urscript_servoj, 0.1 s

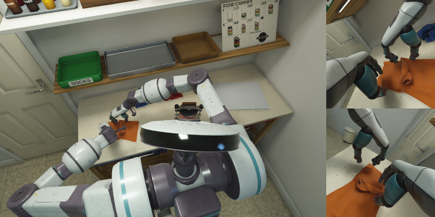R joints 100 9 -114 81 100 -26 -17, 655 243 875, 1 4 -100, 15 99 4, 45, tips 21 25 153, 30 90 154, 6 91 155. L joints 49 68 -61 127 16 -78 89, 568 332 887, 10 3 -100, -91 -41 -10, 45, tips 21 -25 153, 30 -90 155, 6 -91 154. Torso joints 529. Base. Camera -127 113 2036, 56 -14 -81, -27 -96 -2
servoj([1.7492, 0.1570, -1.9921, 1.4137, 1.7489, -0.4555, -0.2923]) # right
rq_move(159) # right
set_thumb([0.021, 0.025, 0.153]) # right
set_index([0.030, 0.090, 0.154]) # right
set_middle([0.006, 0.091, 0.155]) # right
servoj([0.8515, 1.1794, -1.0671, 2.2197, 0.2860, -1.3540, 1.5538]) # left
rq_move(159) # left
set_thumb([0.021, -0.025, 0.153]) # left
set_index([0.030, -0.090, 0.155]) # left
set_middle([0.006, -0.091, 0.154]) # left
set_torso([0.529])
set_base([0.000, 0.000, 0.0000])

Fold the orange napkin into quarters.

servoj([1.8436, 0.1496, -2.1124, 1.5151, 1.4986, -0.3492, 0.1534]) # right
set_thumb([0.022, 0.025, 0.153]) # right
servoj([0.8582, 1.2193, -1.0736, 2.2019, 0.3212, -1.2370, 1.4514]) # left
